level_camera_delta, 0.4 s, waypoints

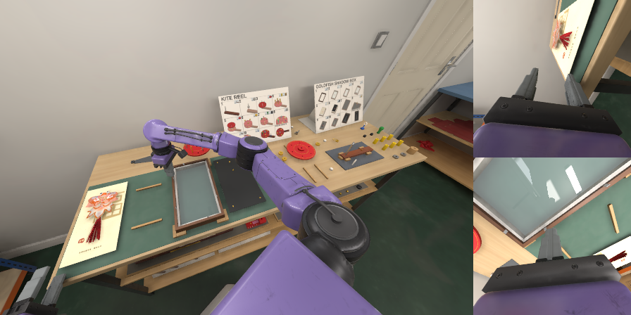R -286 531 434, -4 100 -9, -11 -9 -99, 0. L -541 568 79, -33 12 94, 4 99 -11, 54. Base. Head -43 45. Camera 623, 0 71 71, 100 0 0

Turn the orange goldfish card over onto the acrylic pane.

R424499395485567503500 L500500500 B500500500 E500500
